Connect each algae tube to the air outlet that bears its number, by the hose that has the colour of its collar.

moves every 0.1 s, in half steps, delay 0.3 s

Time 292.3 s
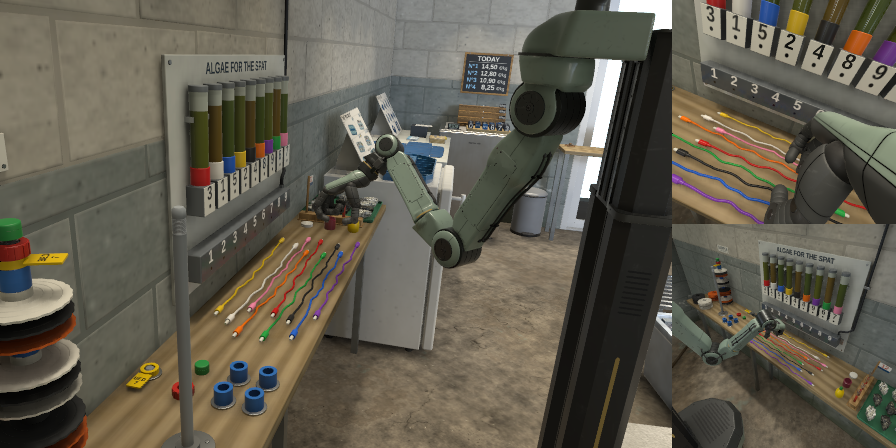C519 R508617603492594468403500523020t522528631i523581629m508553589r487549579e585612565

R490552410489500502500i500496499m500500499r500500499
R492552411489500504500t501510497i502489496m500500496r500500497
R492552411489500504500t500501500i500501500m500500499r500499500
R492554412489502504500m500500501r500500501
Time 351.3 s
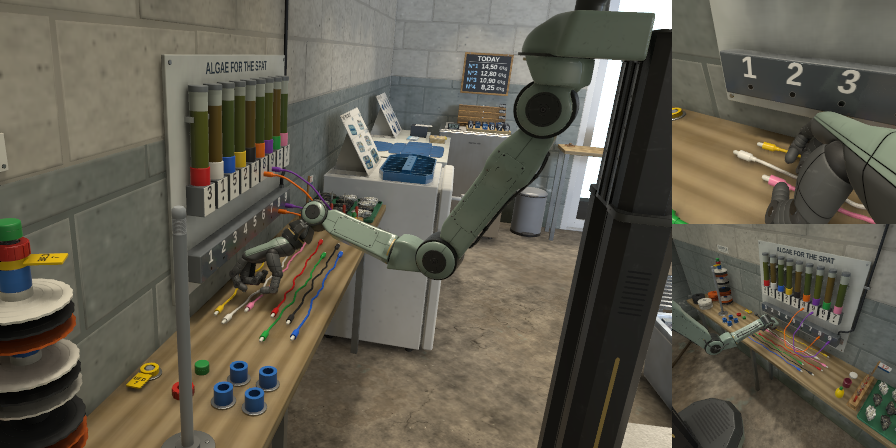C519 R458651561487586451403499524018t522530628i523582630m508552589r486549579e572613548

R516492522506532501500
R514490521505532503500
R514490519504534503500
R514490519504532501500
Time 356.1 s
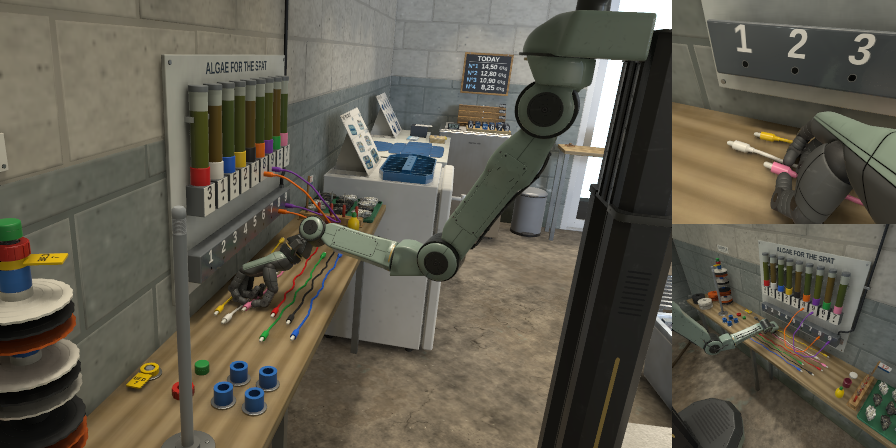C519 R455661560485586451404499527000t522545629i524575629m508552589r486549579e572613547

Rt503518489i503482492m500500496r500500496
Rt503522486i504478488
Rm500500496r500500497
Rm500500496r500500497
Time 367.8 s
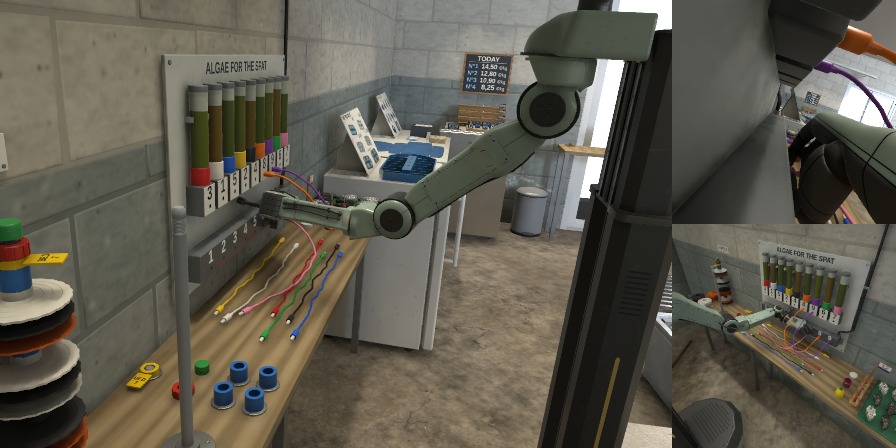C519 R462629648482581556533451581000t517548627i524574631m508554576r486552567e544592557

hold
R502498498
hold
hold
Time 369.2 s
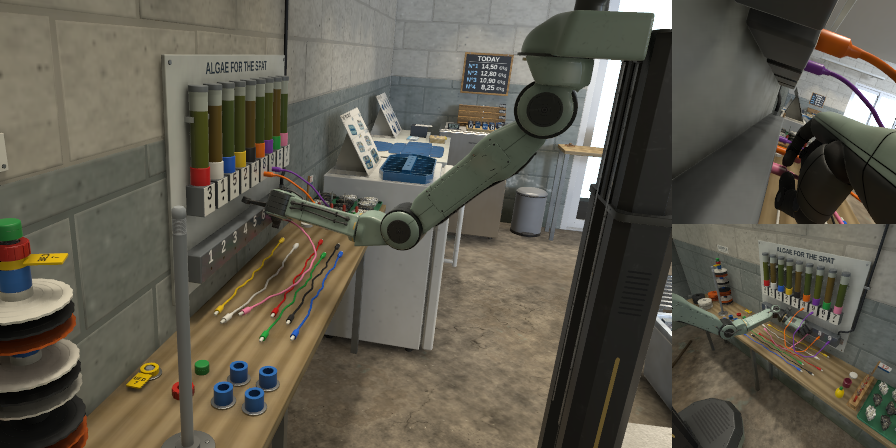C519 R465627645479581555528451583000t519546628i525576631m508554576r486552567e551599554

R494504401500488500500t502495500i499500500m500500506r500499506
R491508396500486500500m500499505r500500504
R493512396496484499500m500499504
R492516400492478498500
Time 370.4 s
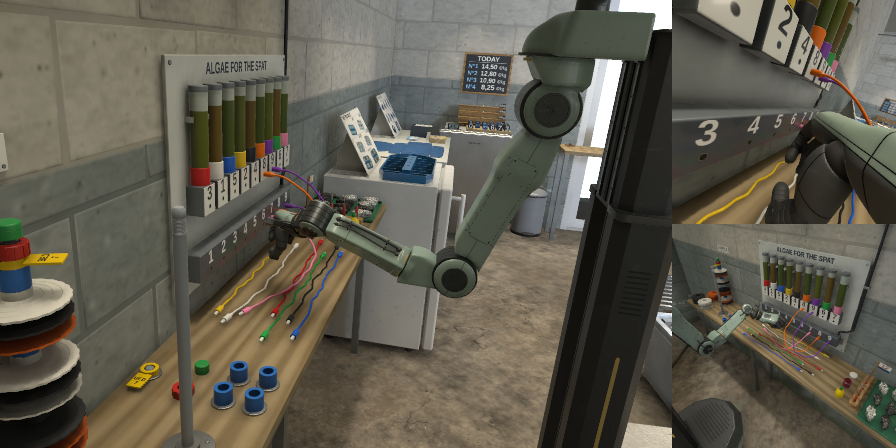C519 R465632592460587527483464592018t522531629i523582630m508552589r486548579e578617534

R488526438482468498500
R488526442482466498500
R488520449484466499500
R491516455484466499500
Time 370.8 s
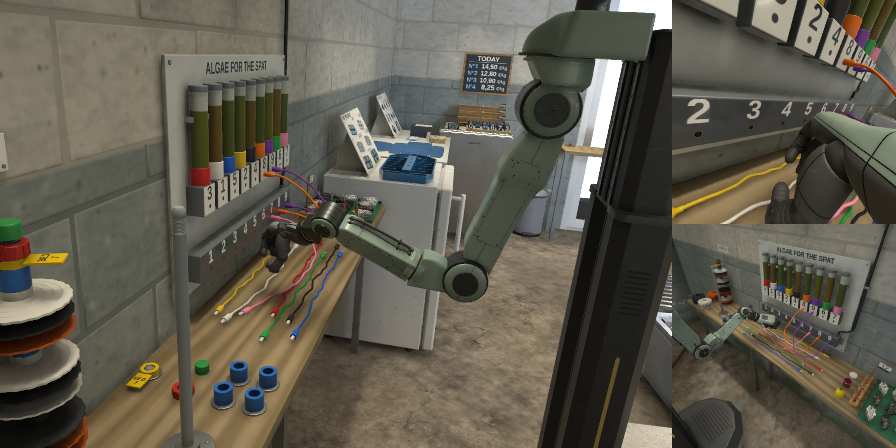C519 R462638575457590502457477587018t522531629i523582630m508552589r486548579e585619533

R490514461482466498500
R489512465482466496500
R489514467482468496500
R484520468482468496500
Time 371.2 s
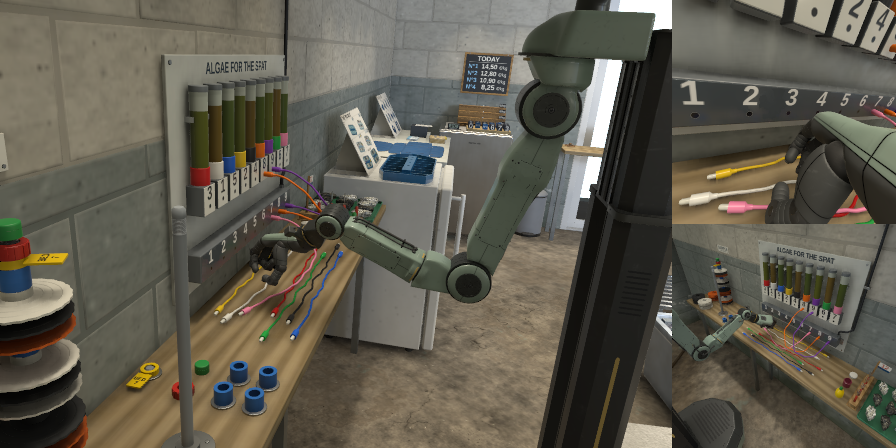C519 R461642564460590484438486577018t522531629i523582630m508552589r486548579e586620534

R481526476486472497500
R477534485490480500500
R481534494494490501500
R490518500
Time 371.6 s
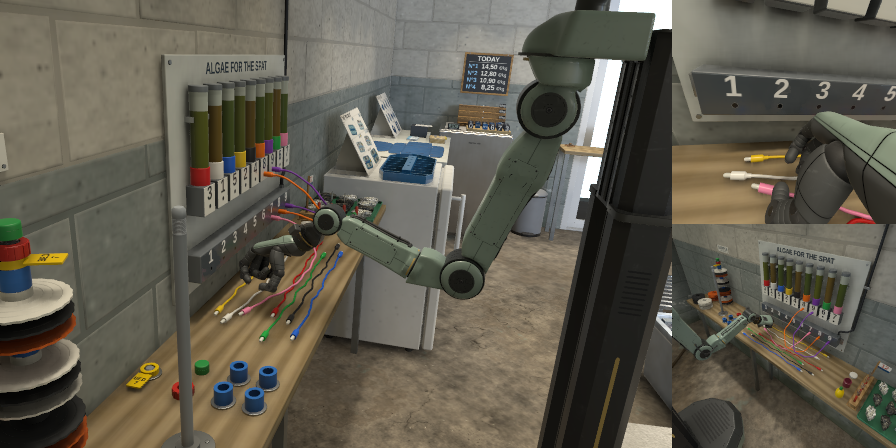C519 R458646555469588463420497560018t522531629i523582630m508552589r486548579e583618537

hold
hold
R500516500t500501500i500499500
R500534500500500498500t500505500i501495500
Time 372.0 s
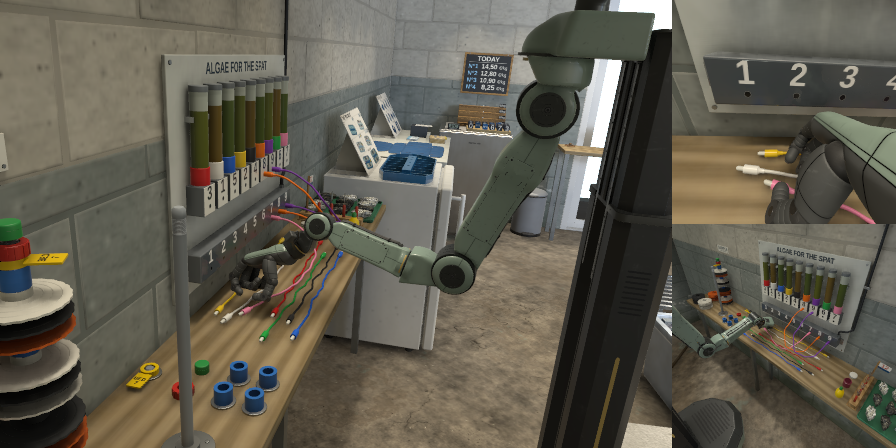C519 R455651553473586456415500552018t522531629i523582630m508552589r486548579e579617539

R500540500
R500536500i501495500
R502530500i500495500
R502520500t500501500i500495500
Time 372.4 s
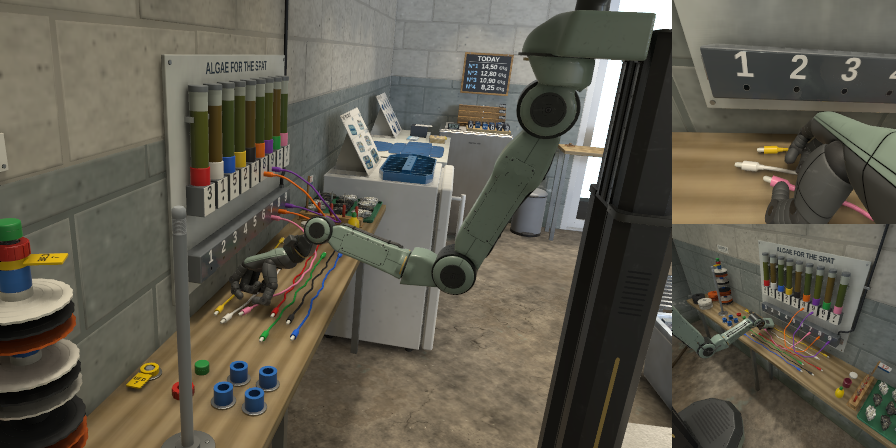C519 R455655553473586456415500553015t522532629i523581631m508552589r486548579e579617539

R502512500t500502500i500495500
R502514498t500503500i500501500
R504514499498502498500t500503500
Rt500503500
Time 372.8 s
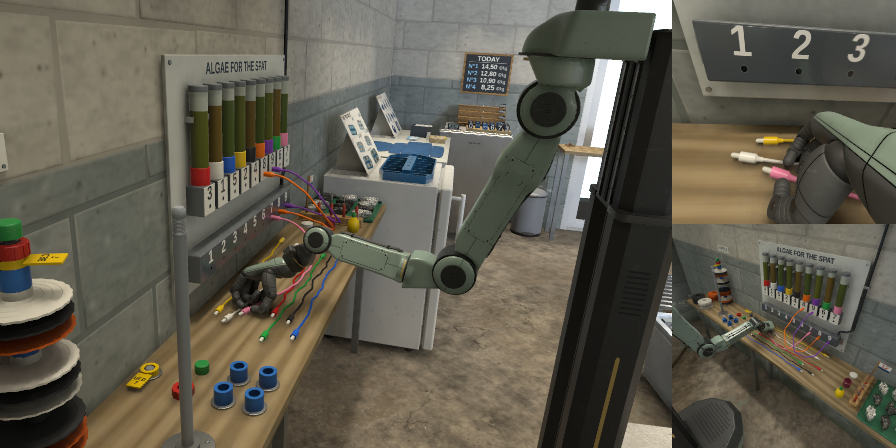C519 R454660553473586456415500552008t522536629i524575630m508552589r486548579e579617539

Rt500503500
Rt500503500
Rt500504500
hold
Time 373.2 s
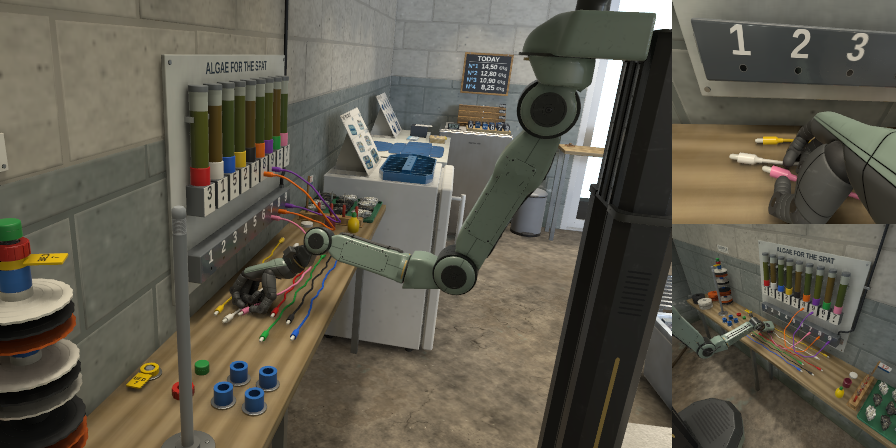C519 R454661553472586457415499553005t522540629i524575629m508552589r486548579e580617539

Rt500503500i499502502
Rt500503500
hold
Rt500500499i499499501
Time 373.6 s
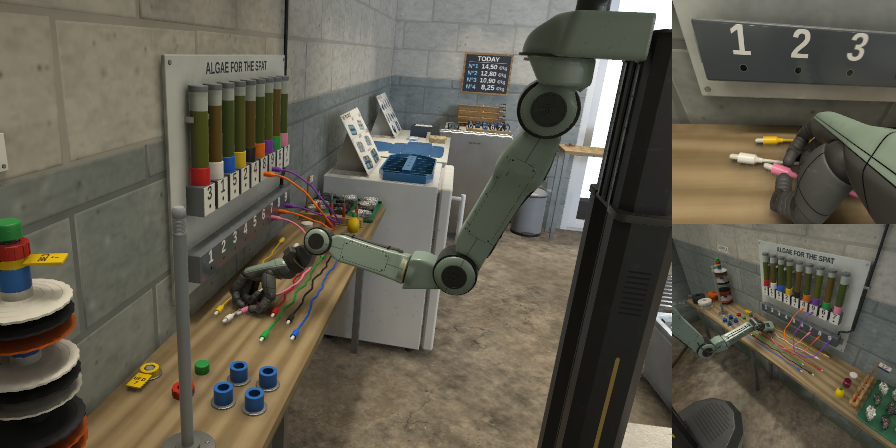C519 R454661553472586457415499553001t523544629i524575629m508552589r486548579e580617539

Rt500504497i500495499m500500497r500500497
Rt501508495i501492497m500499496
Ri501491497m500500496r500500496
Rt501508496i501492497m500500496r500500497
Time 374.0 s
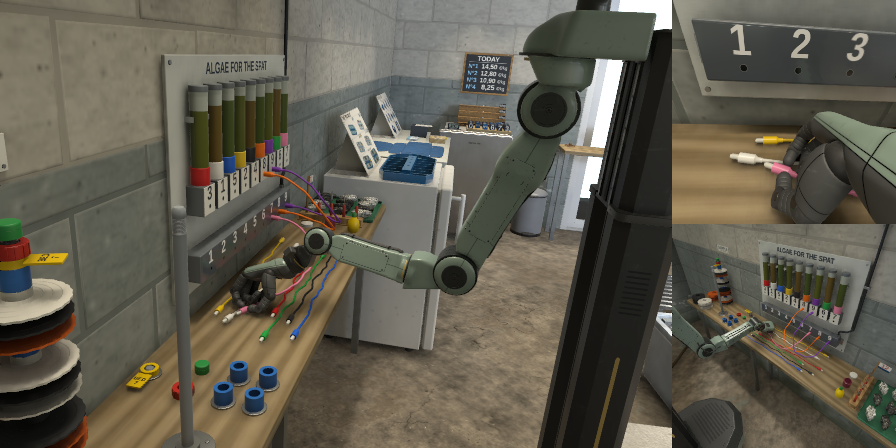C519 R454661553472586457415499553000t523545629i524575629m508552589r486548579e580617539

Rm500500496r500500497
Rm500500496r500501497
Rm500500496r500501497
Rm500500496r500501497
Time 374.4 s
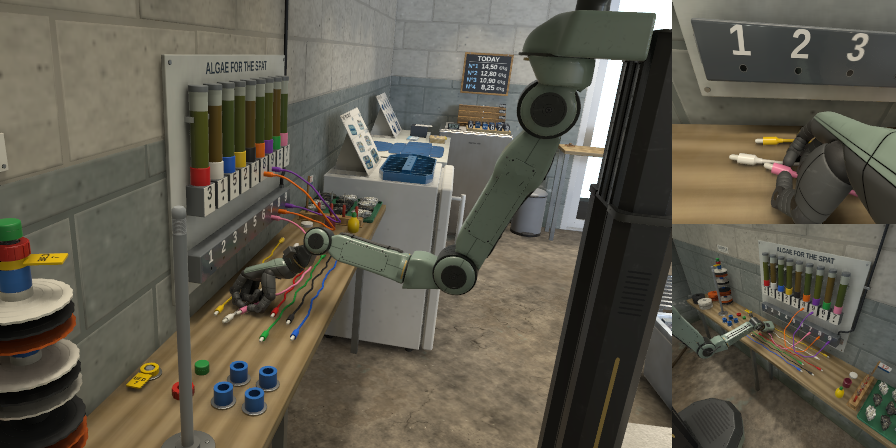C519 R454661553472586457415499553000t523546628i524574629m508552584r486548575e580617539

hold
R504508499m500501497r500501497
R506500499
R509488498
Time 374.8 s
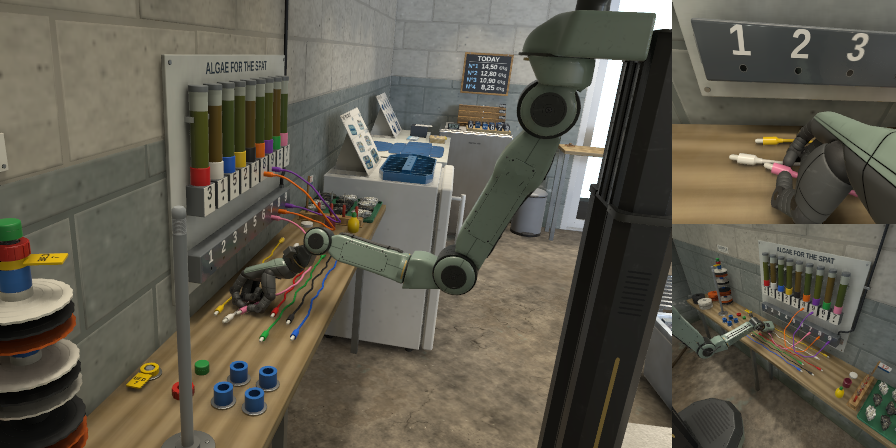C519 R454661553472586457415499553000t523546628i524574629m508552579r486550571e579617539

R507480497i501491497m500501499r500501499
R504476499t501505497i501494498
R502484500t500503499i500497499
hold
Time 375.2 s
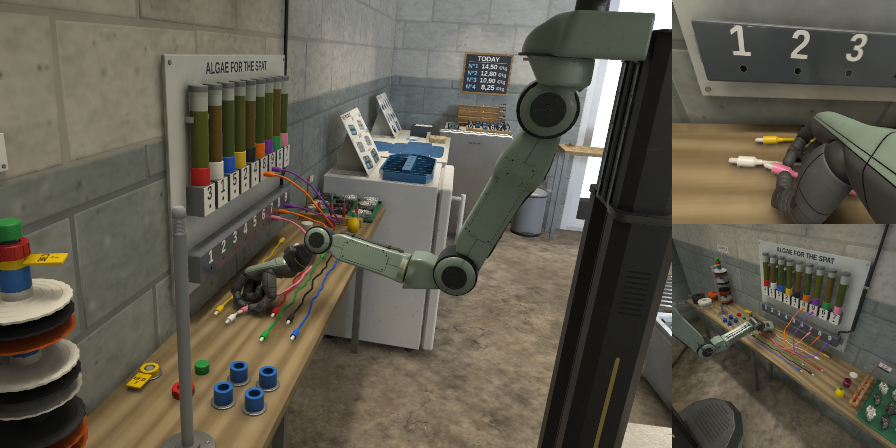C519 R455660553473586456415500553000t523546628i524574629m508553576r486551568e580618538

hold
hold
hold
R504478499
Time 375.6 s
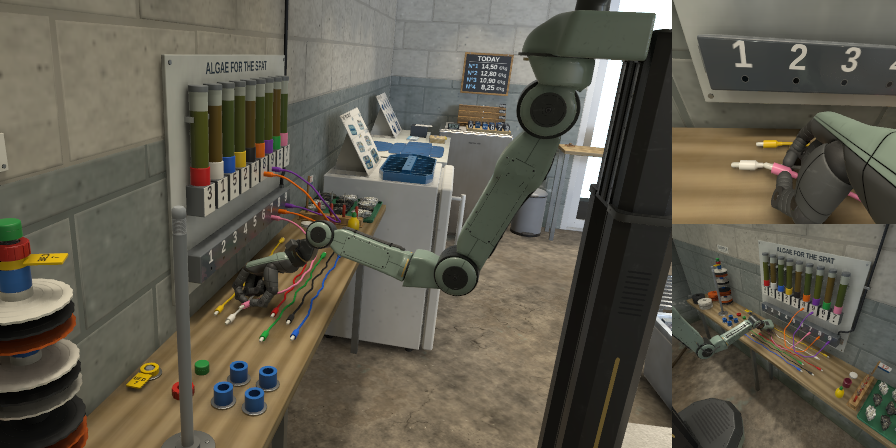C519 R456656553473586456415500553000t522545628i524573630m508554575r486551567e580618538

R506456501
R511446508502502500500
R513444517502504500500i501496499
R519436535502510500500t501504498
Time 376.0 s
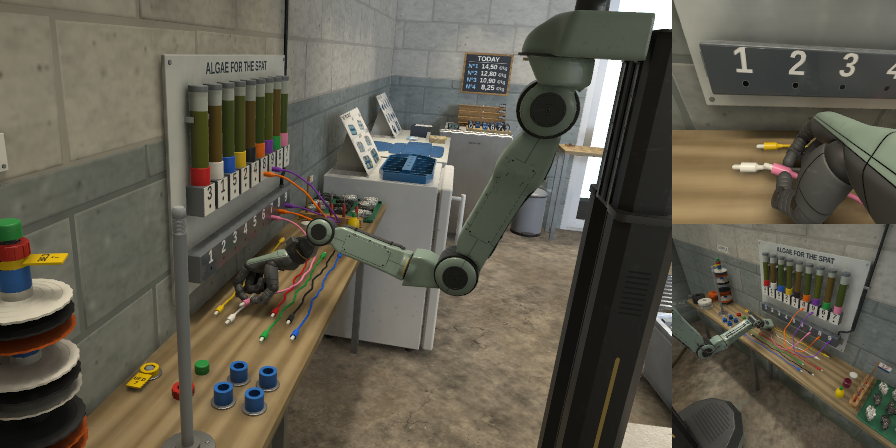C519 R456653553473586456415500553000t522545628i524573630m508554575r486551567e581618538

R524426550504514499500t501505497i501495498
R529420557506516499500t501507497i501494497
R530416559506518499500t501508496i501493496
R530418561506518499500i501492496
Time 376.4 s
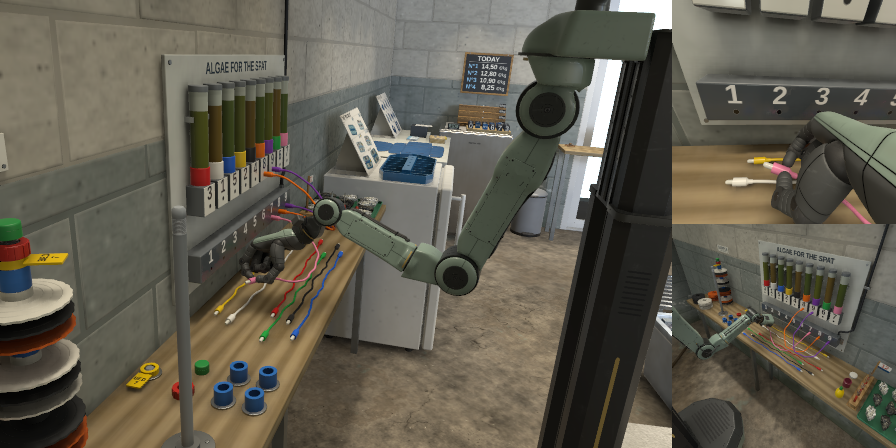C519 R461637560469587460420499559000t523545628i524573630m508554575r486551567e581618540

R529418559506518499500t501509495i501491496
R529418559506518499500
R528416561506518499500
R530420563506518501500
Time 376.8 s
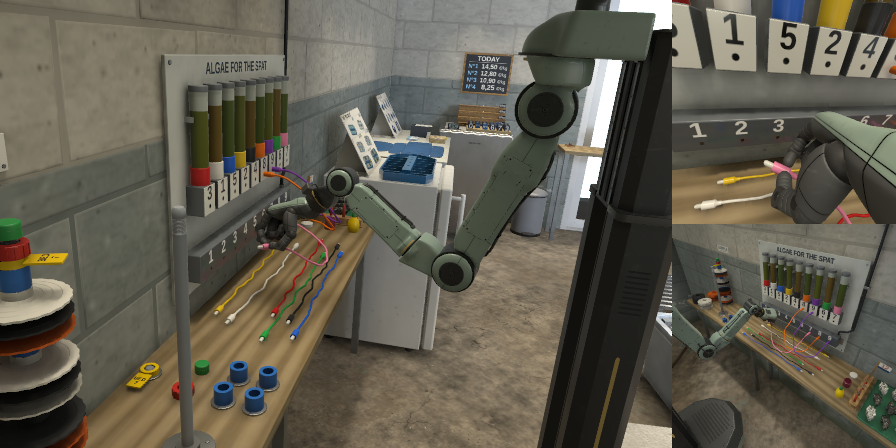C519 R466621572465588468427496569000t523545628i524573630m508554575r486551567e580617542

R529422565506518501500
R528424569506520499500
R526426573504522501500
R525434577504522503500
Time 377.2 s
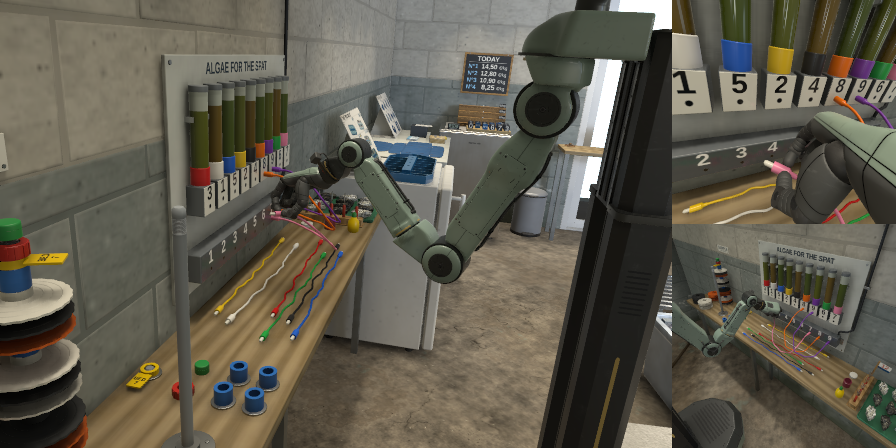C519 R473601588459589478439491579000t523545628i524573630m508554575r486551567e574613549

R526442583502522502500t501508496i501493497
R526448589502524502500t501505498i501496498
R524456591501526504500t500504498
R521466594499528506500
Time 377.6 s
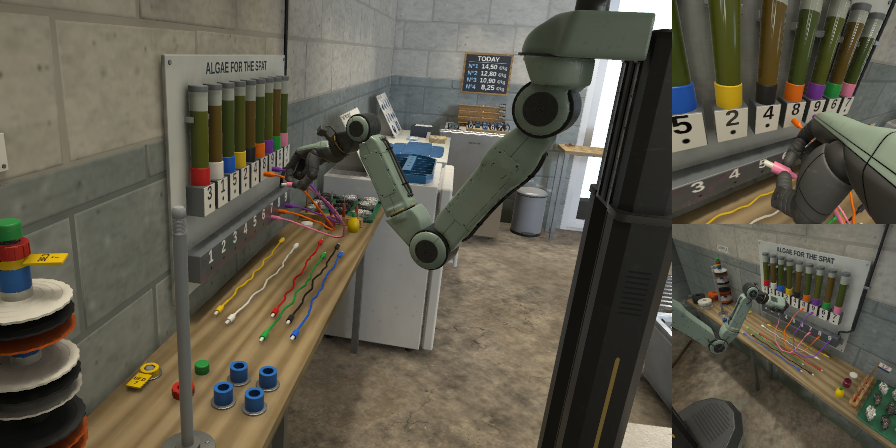C519 R479587605455588487454489588000t523546628i524573630m508554575r486551567e567608558

R520476598496528507500
R518482602496528507500i500497498
R515488603497530505500t500505498i500496498
R516496601497530504500t501506497i501494497
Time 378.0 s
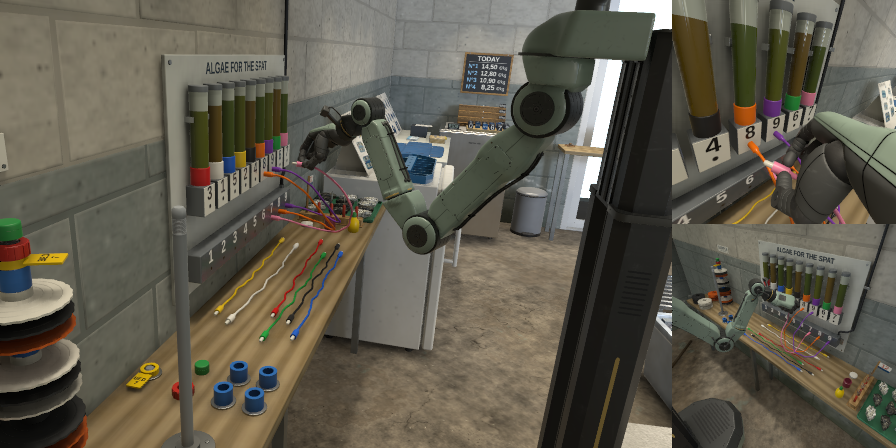C519 R484579627450586495473489596000t523545628i524573630m508554575r486551567e565603568

R514500601497532504500t501507497i501493497
R509508602498534502500t501508496
R507518602496534497500t501509495i502491496
R500530596498534491500
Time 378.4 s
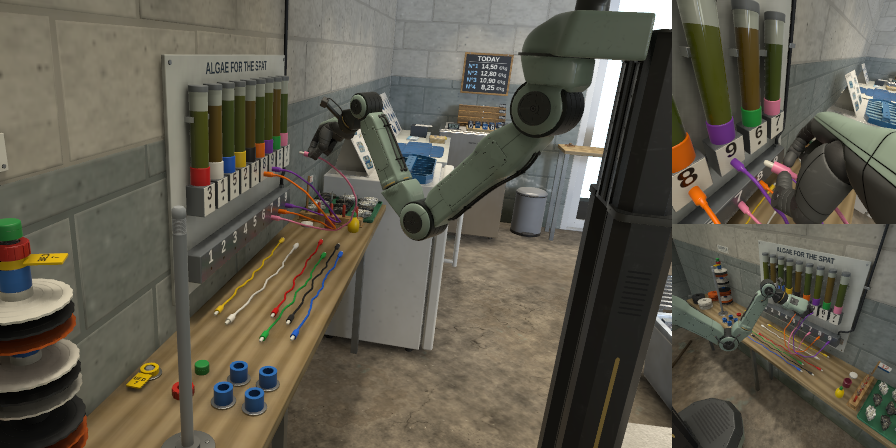C519 R487577650447584504495492600000t523546628i524573630m508554575r486551567e564597577

R491536590498534489500
R479538571498528489500
R469536553499520494500
R462530533501512496500
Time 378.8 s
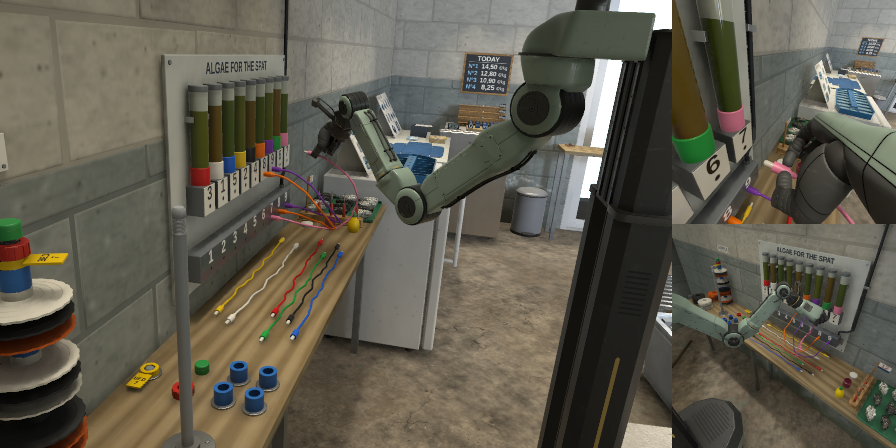C519 R488582670452587513517495598000t523546628i524573630m508554575r486551567e561591582

R464524517
R472516506502502498500
R484510501
R492504500t501507496i501492496
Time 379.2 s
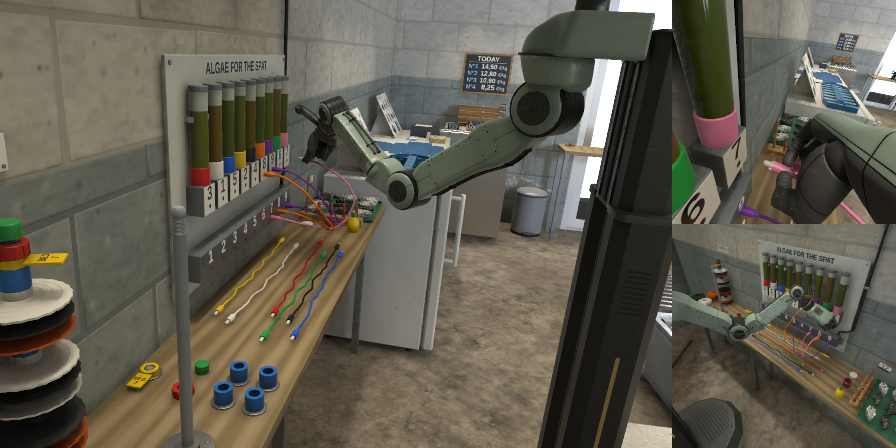C519 R481590681458589517530496595000t523546628i524573631m508554575r486551567e554581587

Rt500504498i500495498
Rt500503498i500496498
R500500498
hold
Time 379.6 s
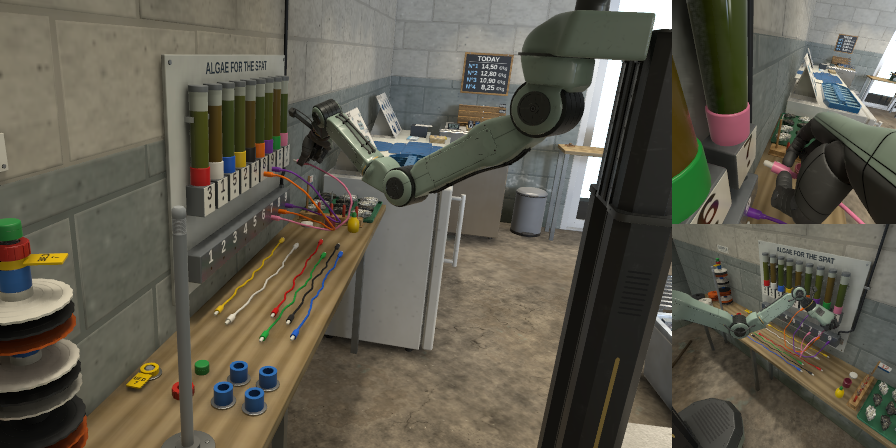C519 R479591682458589518530495595000t523546628i524573630m508554575r486551567e553580587

hold
hold
R496500499498498498500
R490498498499494496500
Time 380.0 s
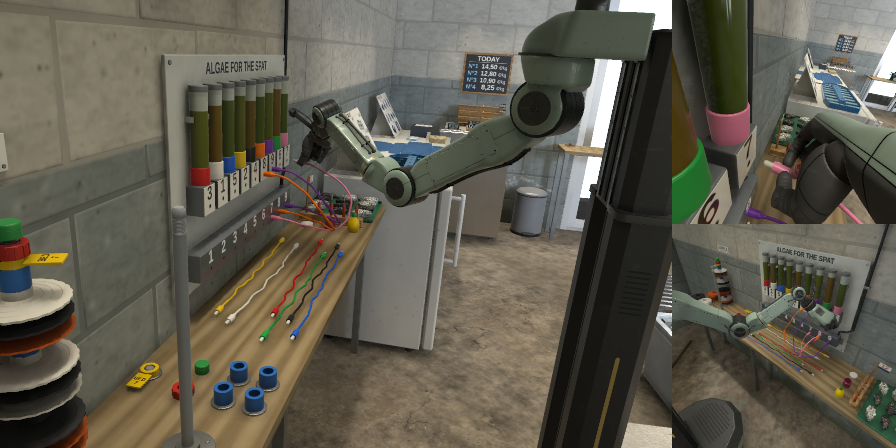C519 R479591681458589518530495595000t523545628i524573630m508554575r486551567e553580586

R486498497499492494500
R486498497498492491500
R484498499
R481498502499496496500
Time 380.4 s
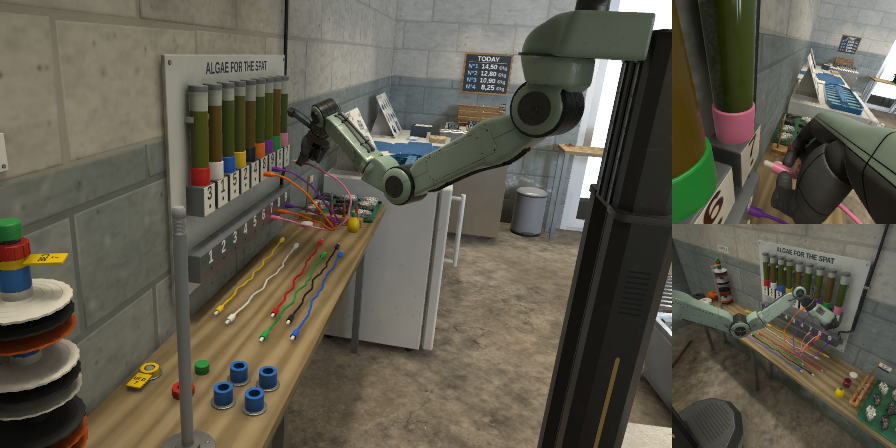C519 R478591681460590516527495596000t523545628i524573630m508554575r486551567e552579587

R481498502
R484498501
R490498500
Rt501504498
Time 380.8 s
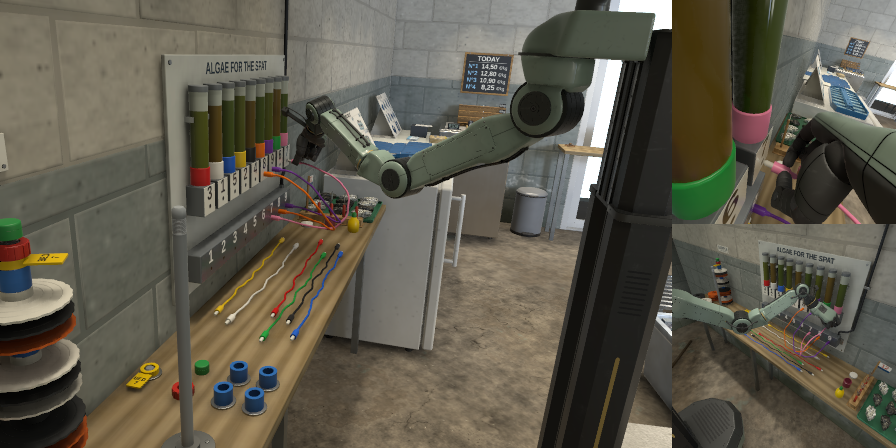C519 R474591681463592514523495597000t523545628i524573630m508554575r486551567e550575588

Rt501505498i501495497
Rt501506498i501494497
Rt502509496i502491496m500500501r500500501
R494498501t503516491i503484491m500500502
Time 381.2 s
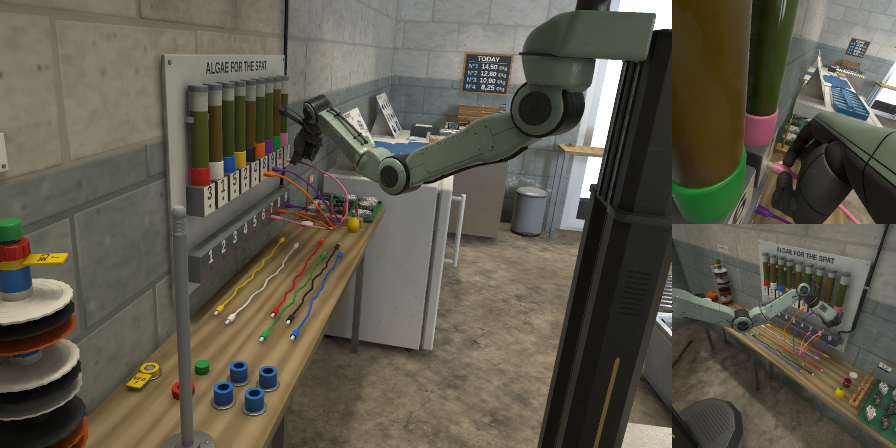C519 R473591681463592514523495597000t522545628i524573630m508554575r486551567e548573588

R490494500502500502500t504523486i505478486
R485496501503504507500i505478486m499500500
R484498501504508511500t505523486i505477486m500500499
R484498501503512513500i505477485r500500499
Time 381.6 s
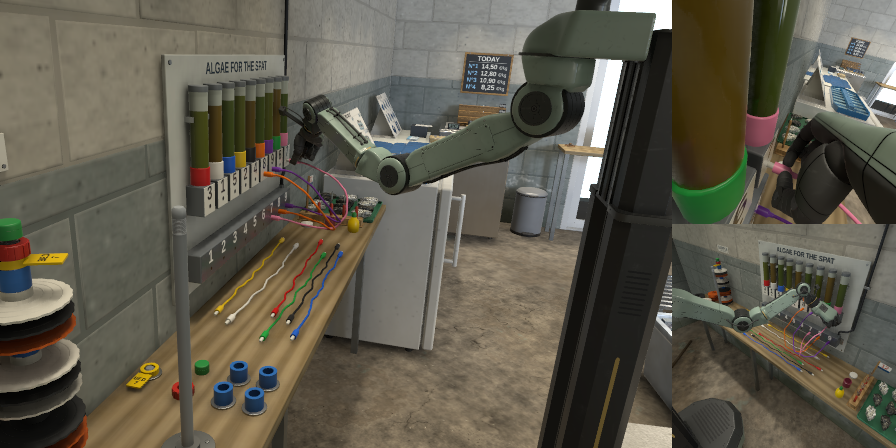C519 R472590682463592514523495597000t522546628i524573630m508554577r486551568e548573588

R482498500503512513500
R477500501505508513500
R474500505506506511500
R477500503503504507500
